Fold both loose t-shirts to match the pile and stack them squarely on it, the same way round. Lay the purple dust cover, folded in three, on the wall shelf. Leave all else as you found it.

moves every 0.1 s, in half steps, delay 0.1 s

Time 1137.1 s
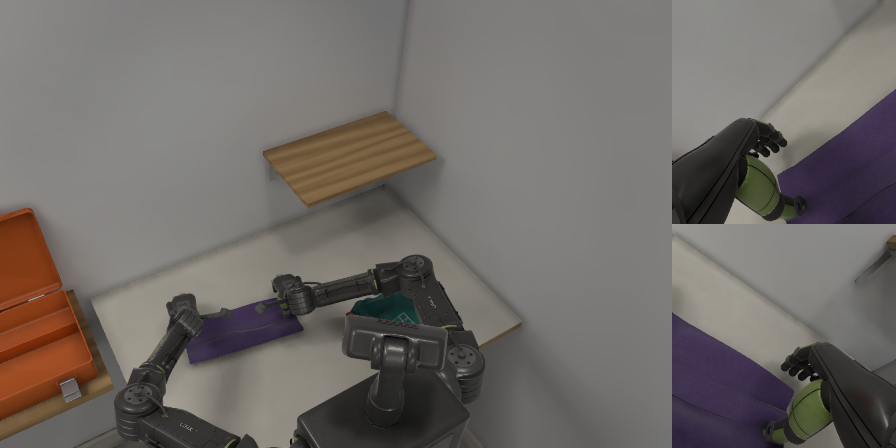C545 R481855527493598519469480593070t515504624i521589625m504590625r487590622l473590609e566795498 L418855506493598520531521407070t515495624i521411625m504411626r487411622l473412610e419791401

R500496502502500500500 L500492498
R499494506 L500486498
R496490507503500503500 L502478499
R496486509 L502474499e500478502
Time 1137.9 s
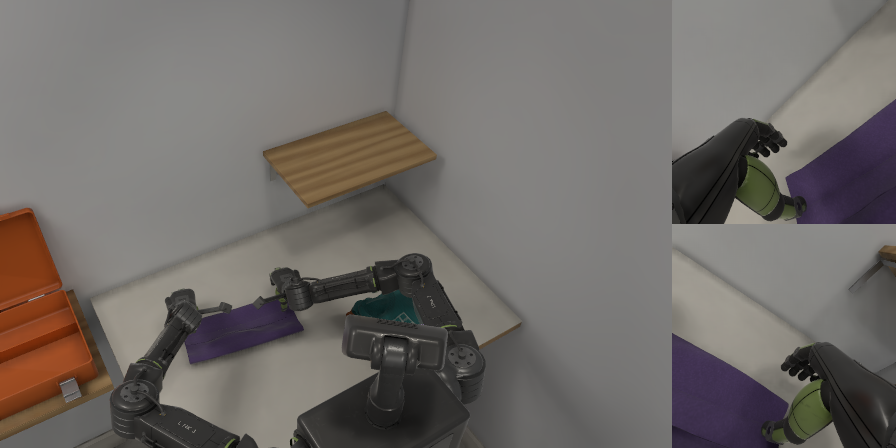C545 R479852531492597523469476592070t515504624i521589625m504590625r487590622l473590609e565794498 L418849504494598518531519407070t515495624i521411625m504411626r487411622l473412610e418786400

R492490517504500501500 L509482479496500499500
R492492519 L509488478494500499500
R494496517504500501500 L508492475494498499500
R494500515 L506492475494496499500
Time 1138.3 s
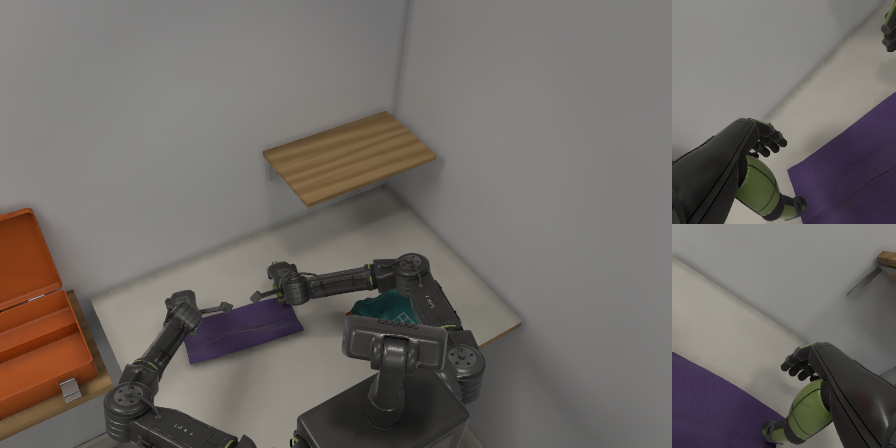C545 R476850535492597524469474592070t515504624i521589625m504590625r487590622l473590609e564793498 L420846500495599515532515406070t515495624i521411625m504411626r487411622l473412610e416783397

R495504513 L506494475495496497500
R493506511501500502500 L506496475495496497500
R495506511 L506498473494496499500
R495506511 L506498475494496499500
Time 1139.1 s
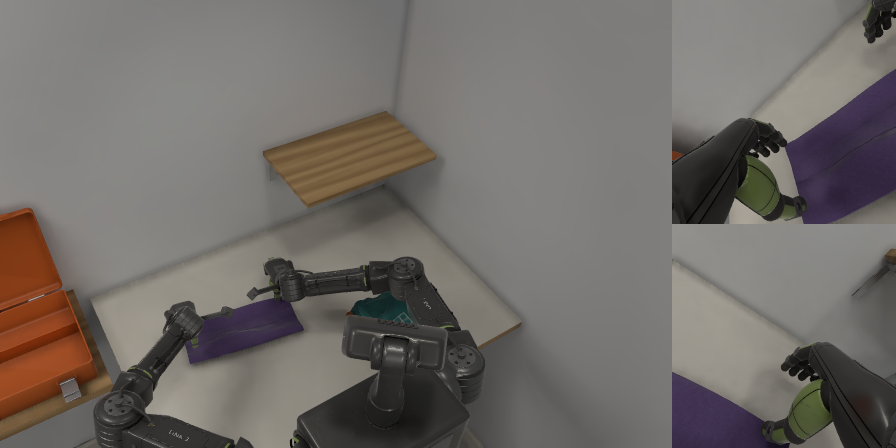C545 R474853540491596526469473591070t515504624i521589625m504590625r487590622l473590609e560795497 L422846489498600506538506408070t515495624i521411625m504411626r487411622l473412610e413781391

Re492494500 L502498492e501492502
R502498500
hold
hold
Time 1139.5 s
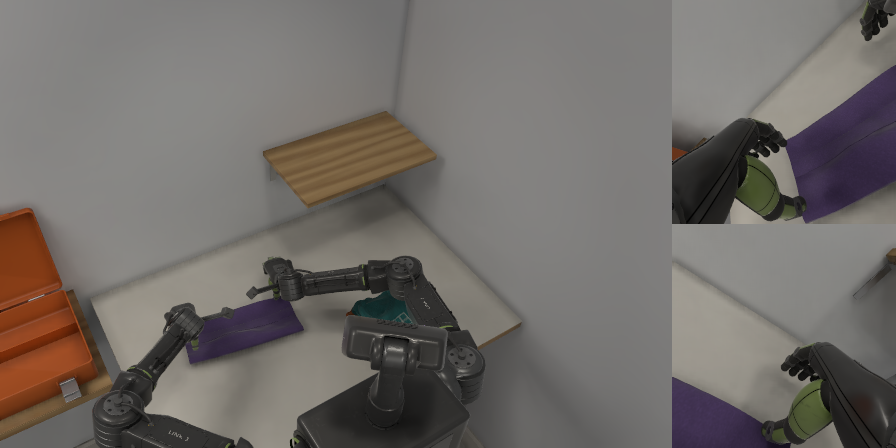C545 R473853541491596526470472591070t515504624i521589625m504590625r487590622l473590609e559795497 L422846488498600505538505408070t515495624i521411625m504411626r487411622l473412610e413780390

L502498499
hold
R504498499
hold
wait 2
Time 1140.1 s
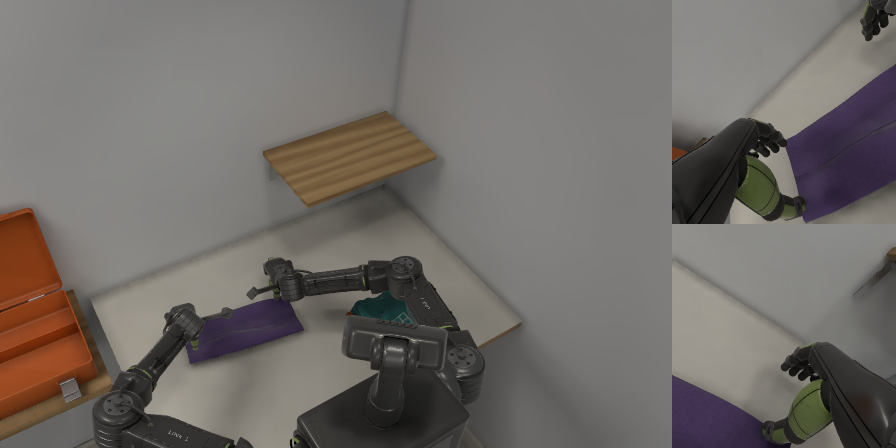C545 R473854541491596526470472591070t515504624i521589625m504590625r487590622l473590609e560795497 L422846488498600505538505408070t515495624i521411625m504411626r487411622l473412610e413780390

R503482495499500498500t500513500i500487500m500488500r500489500l500489500 L503498497t500486501i500512500m500512500r500512500l499509500
R507466487495500497500 L506498493502500500500
R509462478493498496500t500512500i500488500m500488500r500489500l500490500 L509496490t500488500i500511500m500512500r500512500
R512470466493496496500t500510500m500489500r500489500l500492499 L511496488502500500500t500491500i500510500r500507500l500507499
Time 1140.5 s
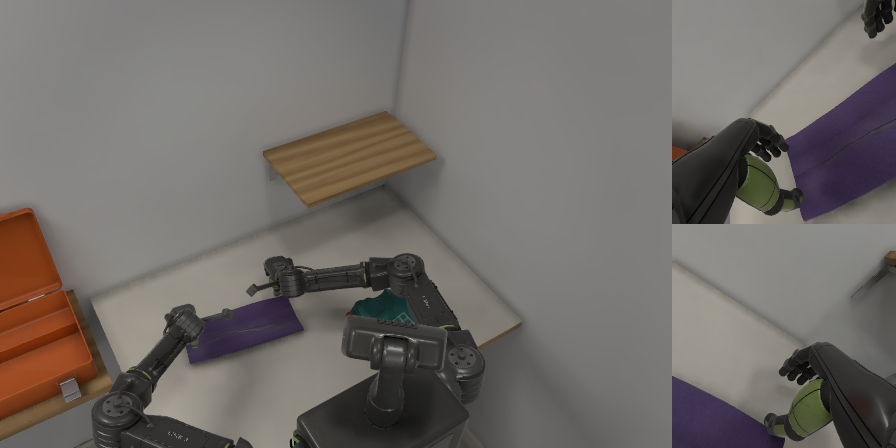C545 R474848538493597523468476592047t515516624i521577625m504578625r487580622l473579609e561792498 L423846487498600505538506408046t515483625i521422625m504422626r487422622l472421610e413780389

R515480452492496498500t500508500i500495500m500495500r500495500l500495500 L513498489502500500500t500498500i500505500m500506500r500505500l500503499
R519486443494498499500t500502500i500495500m500495500r500494500l500496500 L515500489501500502500t500498500i500505500m500505500r500505500l500503500
R521490435494498499500t500502500 L515500489501500502500t500499499m500502499l500502500
R522492431494498499500t501503500m500497500l500499500e514492503 L515500487502500500500t501491498i500506499m500502499
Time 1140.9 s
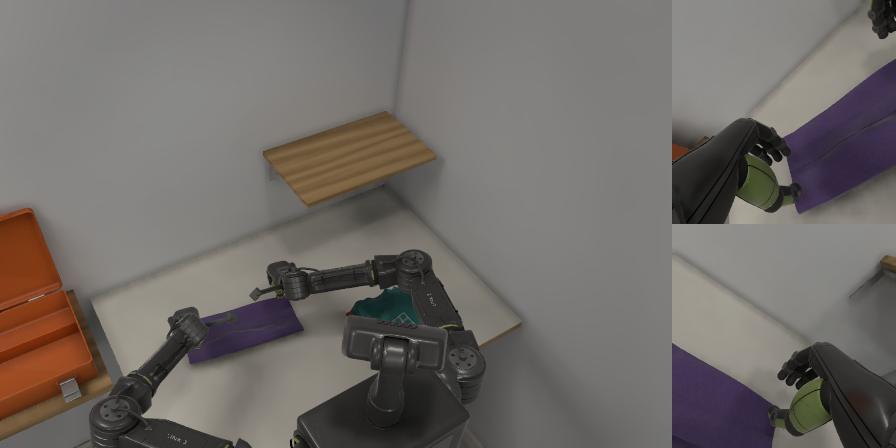C545 R477846528493598519466480592035t515522624i521572625m504572625r487573622l473574609e564791499 L425846485497600507538507408037t515480625i521428626m504428626r487428622l472425609e412781388

R522496431495496497500t500502500m500499500e510492502 L513500487502500500500t500497499i500502499
R524498434495496497500t500506499i500497500m500498500e508494502 L511500486504500501500t501492499i500504499m500503500
R528504433493498496500t500499500i500499500m500501500 L512502482t500501500i500499500m499500500
R528506431492498498500t500499500i500501500 L511502480502500500500t500495500i500502500m500501500
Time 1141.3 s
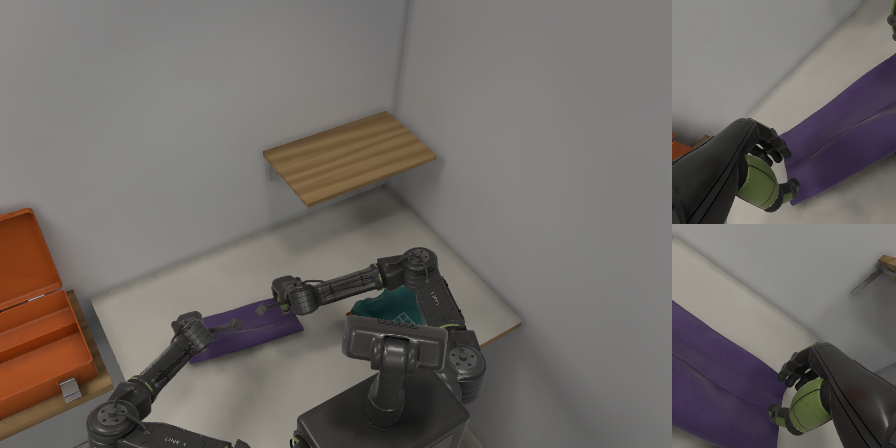C545 R482845514495599515464484592029t515525624i521569625m504569625r487571622l473573609e568789499 L427847482497600509538509408027t516473623i521432625m504430625r487429622l472427609e412782386

R524512440494498499500i500501500m500501500 L509506479t499504501i500497501m500499500
R520520457495498497500i500501500 L508514481502500500500
R512528474 L505524489
R507530489498500500500 L503528495
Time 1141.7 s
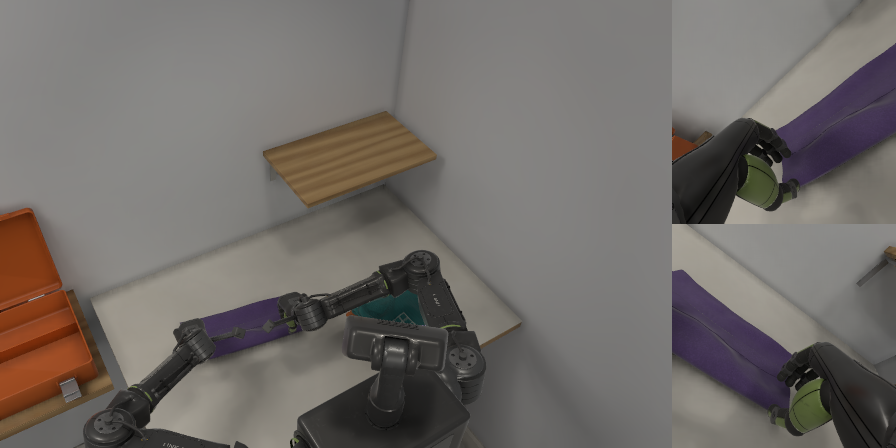C545 R487850502496599510462489592032t515524624i521570625m504571625r487571622l473573609e569793499 L429850478496599510538511408031t515476624i521430625m504429625r487429622l472427609e411784382

R503518497 L502518499
hold
hold
hold
hold
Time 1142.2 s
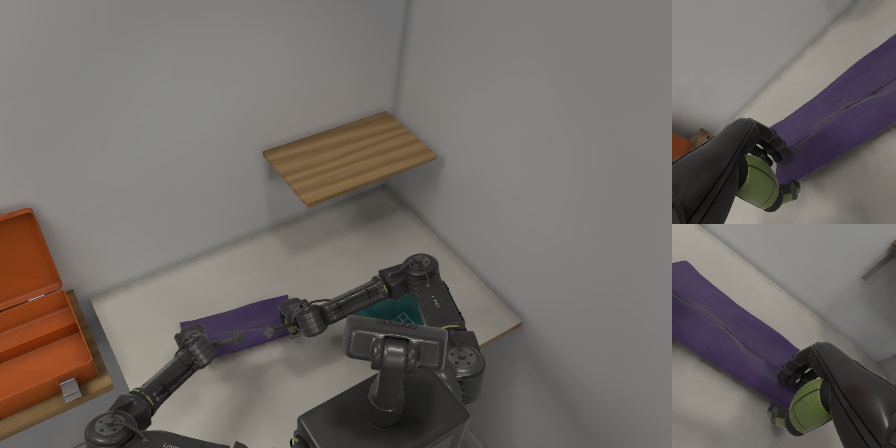C545 R487853501496599510462489592032t515523624i521570625m504571625r487571622l473573609e569794499 L429853478496599510538511408032t515476624i521430626m504429625r487429622l472427609e411786383

hold
R500498500
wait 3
R502502499 L502502499
R502508499 L502508499
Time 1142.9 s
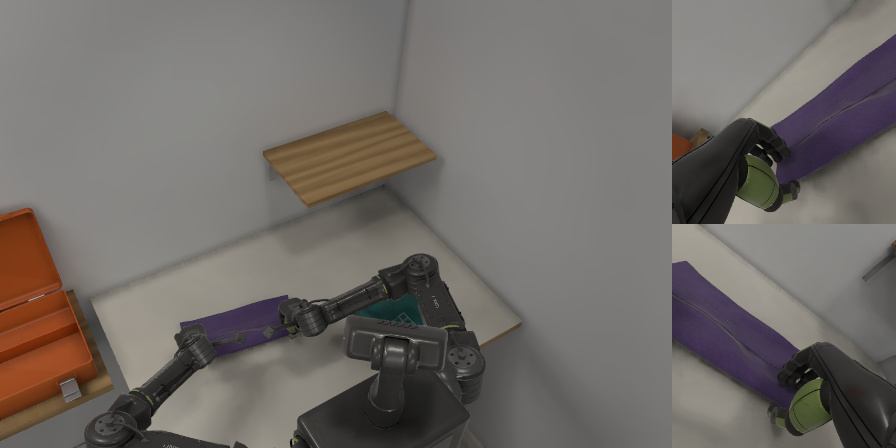C545 R487853501496599510462489592032t515523624i521570625m504571625r487571622l473573609e569794499 L429853478496599510538511408032t515476624i521430626m504429625r487429622l472427609e411786383

R502516499e498502500 L502514499500500502500
R502518499 L503518497
R502514499498498500500 L503516497
R503512497 L502510499
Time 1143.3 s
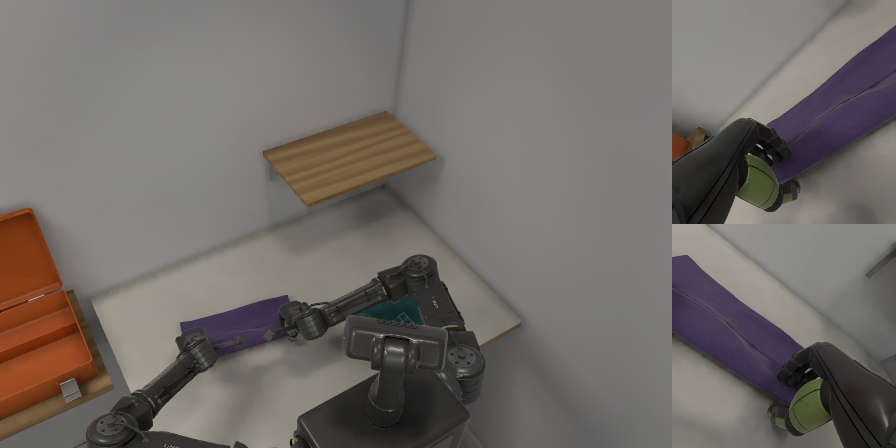C545 R487856501496599510462489592032t515523624i521570625m504571625r487571622l473573609e569795499 L429856477496599510538511408032t515476624i521430626m504429625r487429622l472427609e411787383

hold
L502500499
hold
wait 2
R502502500 L500500500
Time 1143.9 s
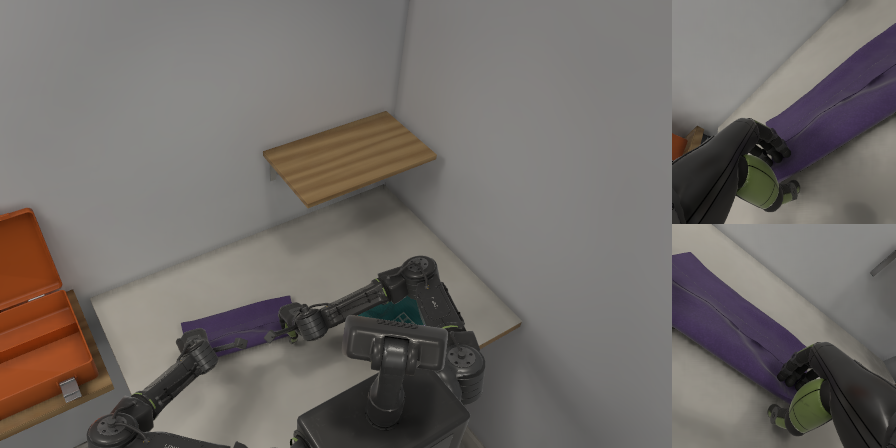C545 R487858501496600509462490592032t515523624i521570625m504571625r487571622l473573609e569796499 L429858477495599510538511408032t515476624i521430626m504429625r487429622l472427609e411788383

R502504500 L500504500
R502504500 L502504500
R502506499 L502504500
L502504500
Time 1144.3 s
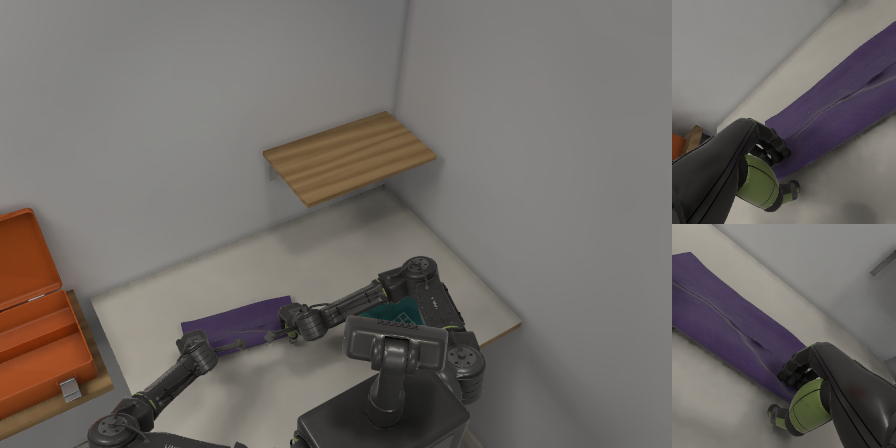C545 R487858501496600509462490592032t515523624i521570625m504570625r487571622l473573609e569796499 L429859478495599510538511408032t515476624i521430626m504429625r487429622l472427609e411789383

L502504500
L502506500
R502506500r500497500l500497500 Li500501500r500504500l500504500
R501506502t501505500i500497500m500499500r500494500l500494500 L500506500t501494499i500503499m500501500r500506500l500506500
R501506504t501510498i500494499m500497499 L499506504t502489498i500506499m500502500
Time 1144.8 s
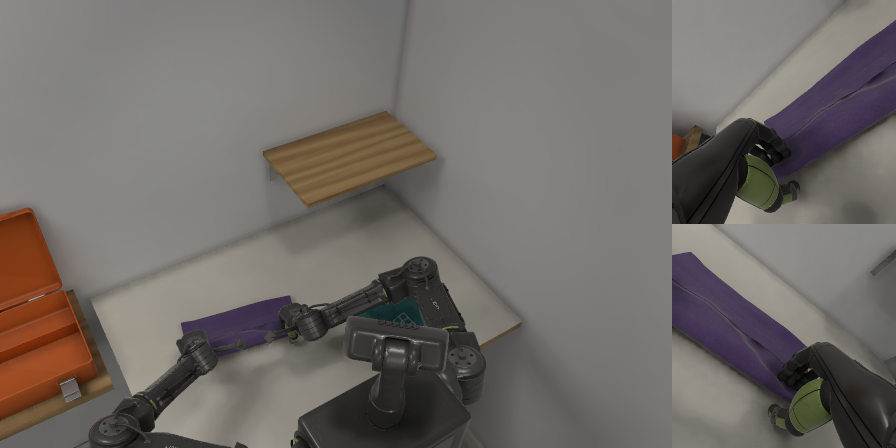C545 R487858501496600509462490592032t515524624i521570625m504570625r487570622l473572609e569796499 L429859478496599510538511408032t514477624i521430625m504429625r487431622l472429609e411789384

R501506506t502517496i500492498m500495499 L499506506t502483496i500508498m500504499
R501504506i500493498r500498500l500498500 L499502504
R499500504t501511497i500494499m500496500r500498500l500498500 L499500504t501488497i500507498m500504499r500502500l500502500
R501500502t501509498i500493499m500497500r500498500l500497500 L500500502t501491498i500507499m500503500
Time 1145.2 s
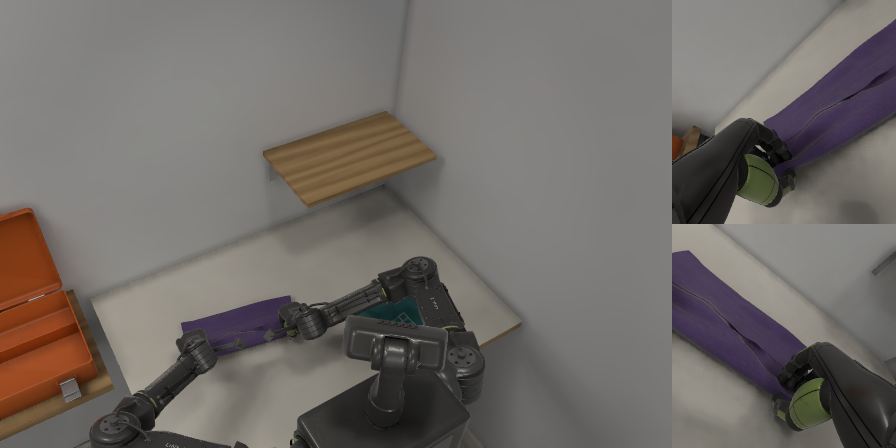C545 R487858503496600509462490592012t516538621i521564624m504565624r487564622l472566609e569796499 L429860479495599510538511408013t516462621i521436624m504434624r487435622l472433609e412790385

R501502504t501509498m500497500r500498500 L500500502m500503500r500503500l500503500
R501502504i499492498m500496499r500497500l500497500 L499502504t501492498i499508499m500503500r500503500l500503500
R499504504t501509497i499491497r500497500l500497500 L499502506t501491497i499509498m500504500r500503500l500503500
R499504506i499490498m500497500r500497500 L499504504t501490497r500503500l500503500
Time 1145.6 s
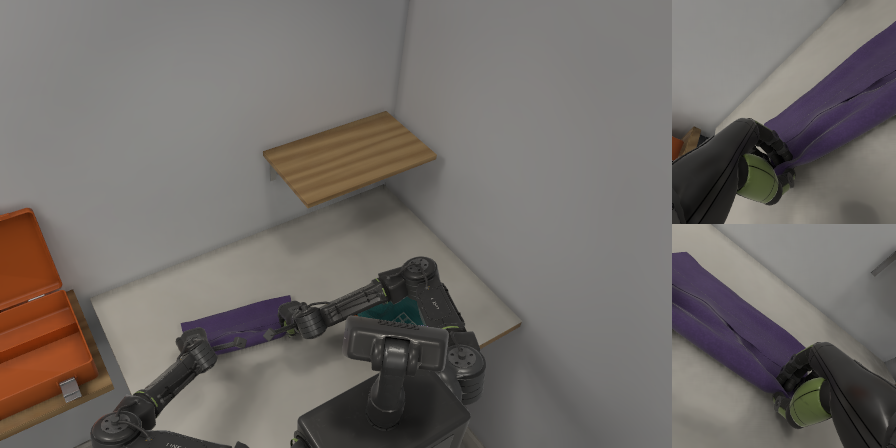C545 R486858503496599509462490592008t516540621i521564625m504561623r487561622l472563609e569796499 L428860480495599510538511408010t516462622i521438625m504436624r487439622l472437609e412790385

R501504506t501509497m500498500l500498500 L497504503t501489496i499509497m500504499
R501504506 L497504503r500502500l500502500
R501504506t501510497i500489497m500498500r500498500l500498500 L499504504t502488496i500509497
R501506504m500498500 L499504504t502488496
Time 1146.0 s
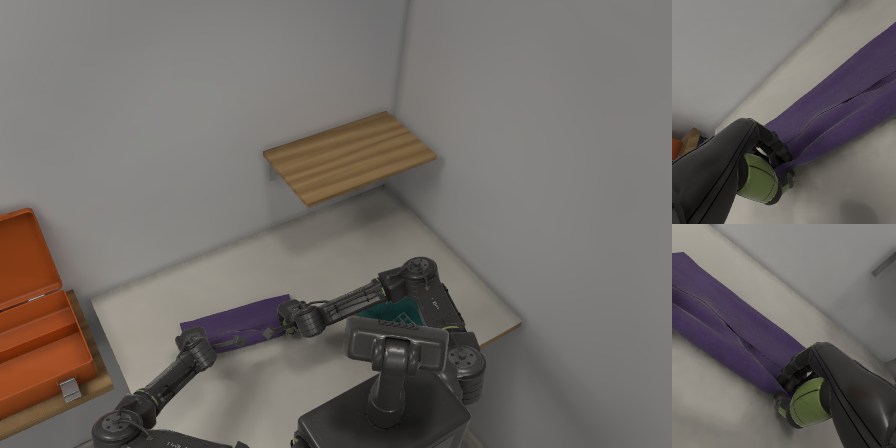C545 R486858504496599509462490592007t516540621i521563625m505560624r487559622l472561609e569796499 L428860481495599510538511408009t515462622i521438625m504438624r487441622l472439609e412790386

R501506502t501511497 L498506501r500501500
R502504500t502511496i499489497m500498500r500499500l500499500 Lm500502500l500501500
Ri499488497r500499500l500499500 Li499509498
Rt502512496r500498500 Lt502488496
Rm500498499l500499500 Lm500503500
Ri500487496m500497499l500498500 Lt502487496i499510497r500501500l500501500
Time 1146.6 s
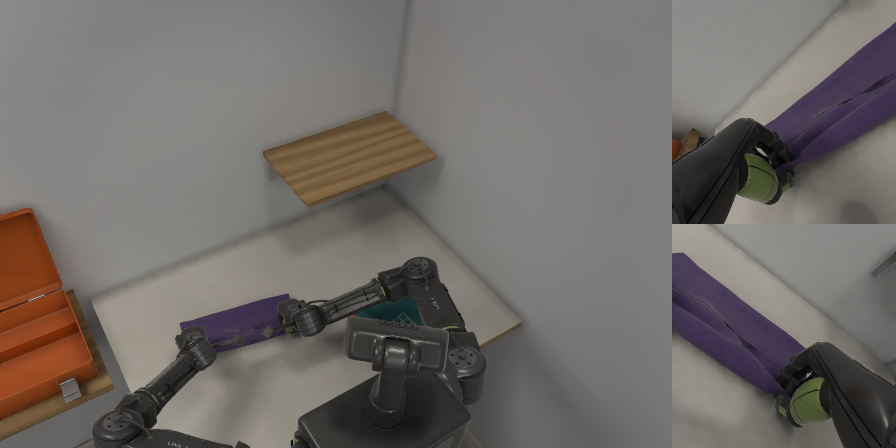C545 R485858505496599510462490592005t515540622i522563626m504558624r487556622l472558609e569796499 L428860482495599511538511408007t514461622i521439625m504440624r487442622l472441609e412790386

Rt502513495r500499500 Lr500502500
Ri499487496 Lt503486495i499510497m500503499l500501500
Lt503486495i499511497l500501500
L499506498498500500500m500503499r500501500
Ll500501500
R504498501500502500500 L499498496t503487495m500503500r500502499
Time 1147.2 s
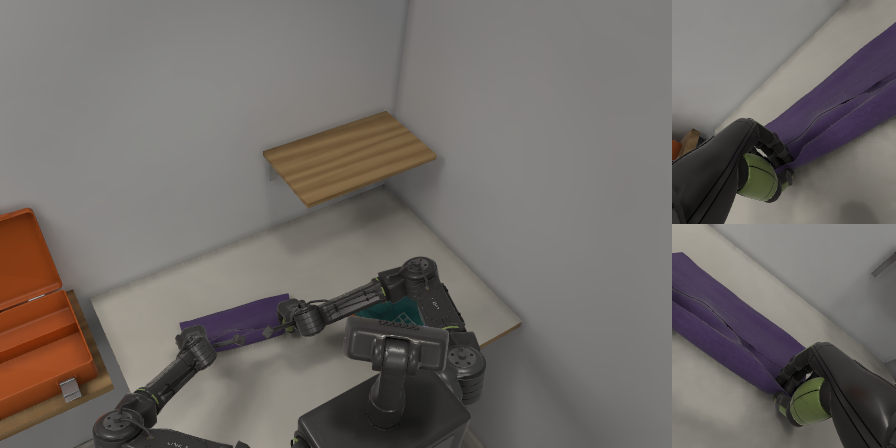C545 R485858505496599509462490592005t515541622i521563626m504558624r487555622l472557609e569796499 L428860482496599510538511408004t514460622i521442625m504441624r487443622l472442609e412790387

R504486501 L499486498i499509497l501501500
R501470502502502500500m500497499r500499500 L498468501500502502500t503486495
R499454504504502501500i500490497l500499500 L500452502i499509497m500504499r500502500l500502500
R498448508 L499446504502502500500i500509497
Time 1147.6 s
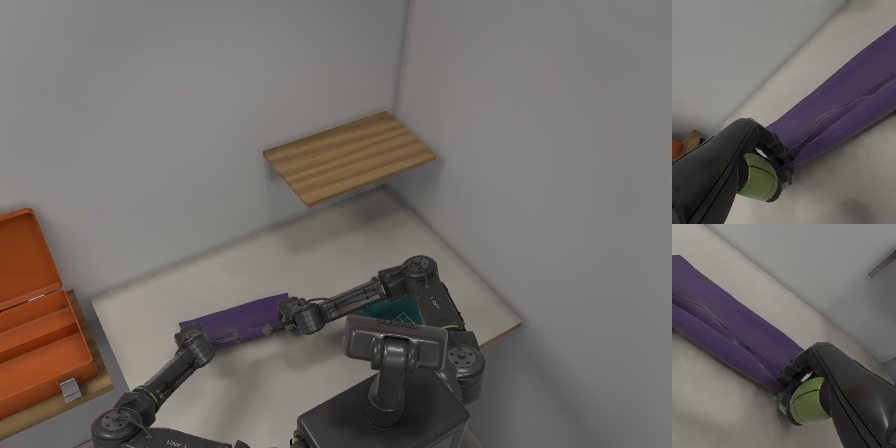C545 R485854505496599510463489592000t516543621i521559625m504557624r487555622l472557609e569794499 L427856482495599510537511408002t514459622i521443625m504442624r487444621l473443609e412787386

R497448512504500501500t501511496 L498446508504500501500t503486495
R496450516m500496499r500499500e501468504 L495448513i500510497
R494450519504500501500 L494450517503500503500r500501500e502474511
R493450521504500501500t501512496l500499500e498478501 L494452519504500501500t502485494i499511496m500504498r500502500l500501500e504474511
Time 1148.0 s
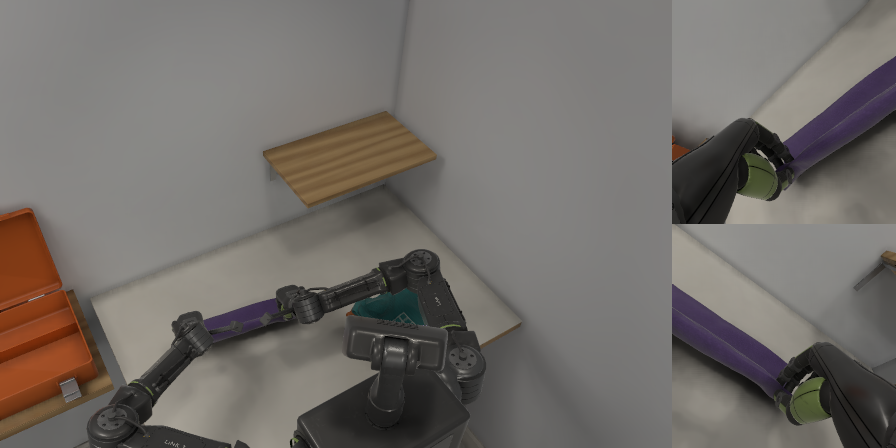C545 R484843508495599513463486592000t516543622i521558625m504557624r487554622l472556609e569788500 L426845485495599512537513408002t515459623i521442625m504442624r487446622l472444609e412782386

R493452521503498503500i499490496e502482500 L493452521504498501500e504476509
R495454523503498503500t501512495i499489496m500495498r500499500e504480501 L493454521503498503500m500505499
R492450525505500503500t501512495l500499500e498472501 L493448523
R491454522504500501500e496478499 L494454519504500501500
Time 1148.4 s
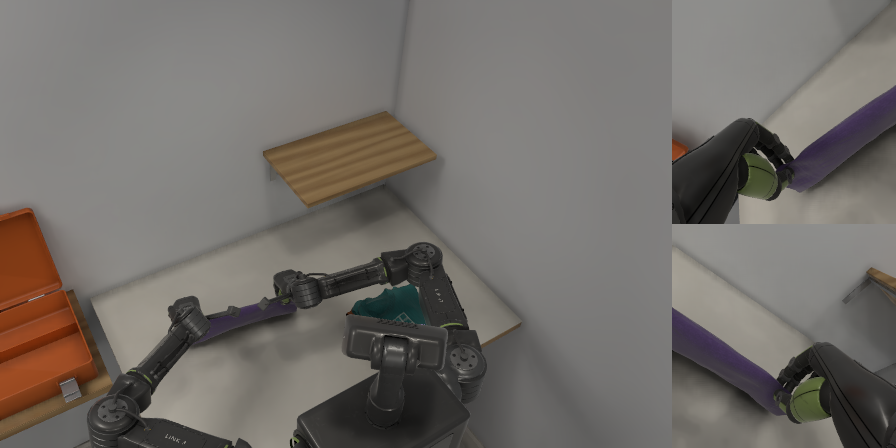C545 R482833514494599515462483591000t516543622i521559625m504557625r487553622l472555609e569783500 L424834490493599515538516409002t515459623i521443625m504442625r487447622l472445609e413777388

R494454517504498501500e498482500 L494454515504500501500i499511496l501501500e501494502
R495446513 L495446511505498503500e503480505
R498450510505500503500 L501452506503498503500t503484494e503476503
R499448506505500503500 L501446504506500501500
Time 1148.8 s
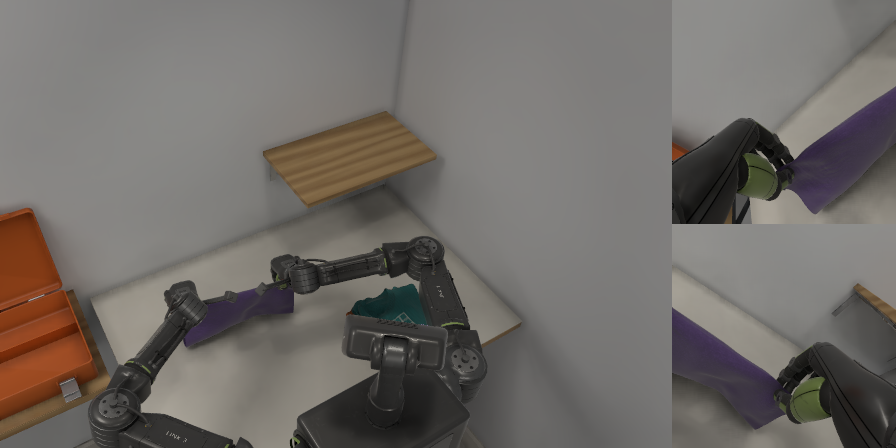C545 R480824517493598518462481590000t516543622i521559625m504557625r487553622l472554609e569779500 L423826493492598517538519409002t514459623i521443625m504443625r487447622l473446609e413775389

R501448502506498501500 L500446502506500501500r500502500
R502454500506500501500 L500454498505498503500i499512496m501505498
R502466500 L502466499
R500480500 L502478500
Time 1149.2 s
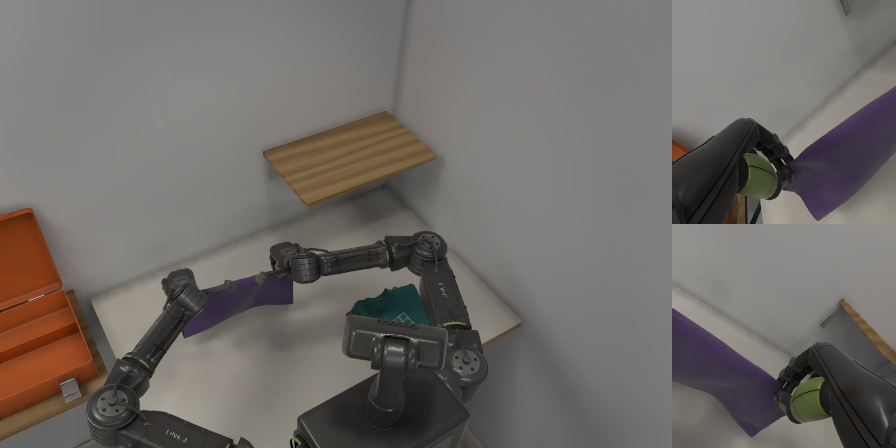C545 R480813518491597522462476589000t516543622i521559625m504557625r487553622l472554609e569774500 L423814494490597521538523411002t514459623i521442626m504443625r487448622l473446609e413770388

hold
R502498499 Ll500501500
hold
hold
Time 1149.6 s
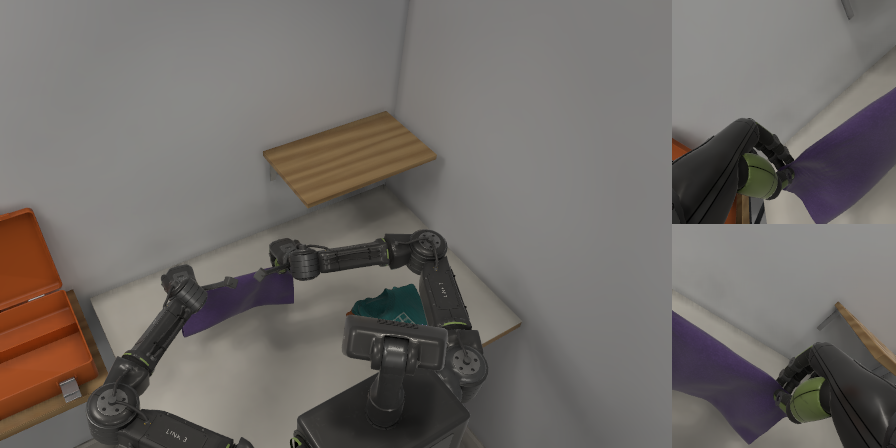C545 R480812518491597522462476589000t516543622i521559625m504557625r487553622l472554609e569774500 L423813494490597521539523411002t514459623i520443626m504443625r487448622l473446609e413770388

hold
hold
hold
hold
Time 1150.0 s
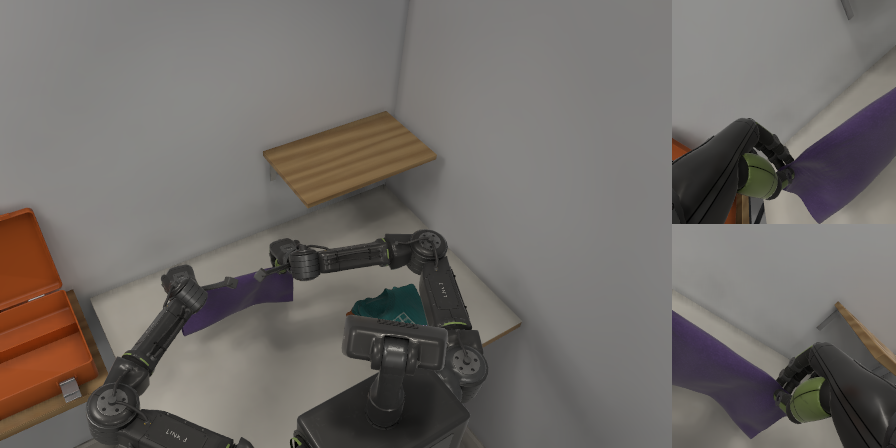C545 R480812518491597522462476589000t516543622i521559625m504557625r487553622l472554609e569774500 L423813494490597521538523411002t514459623i520443626m504443625r487448622l473447609e413770388

hold
hold
hold
hold
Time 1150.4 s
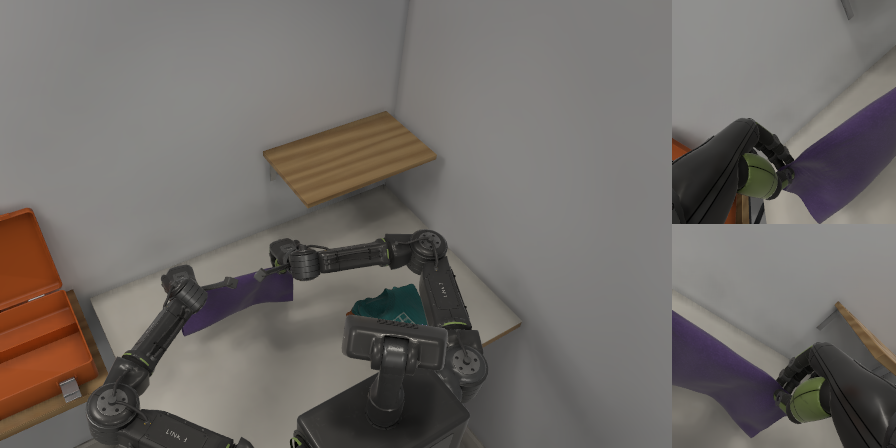C545 R480812518491597522462476589000t516543622i521559625m504557625r487553622l472554609e569774500 L423813494490597521538523411002t514459623i520443626m504443625r487448622l473447609e413770388

hold
hold
hold
hold
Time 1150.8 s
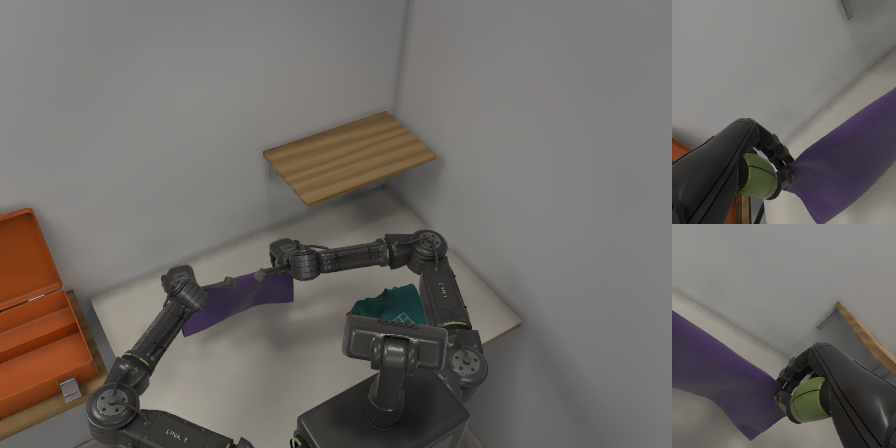C545 R480812518491597522462476589000t516543622i521559625m504557625r487553622l472554609e569774500 L423813494490597521539523411002t514459623i520443626m504443625r487448622l473447609e413770388

hold
hold
hold
hold
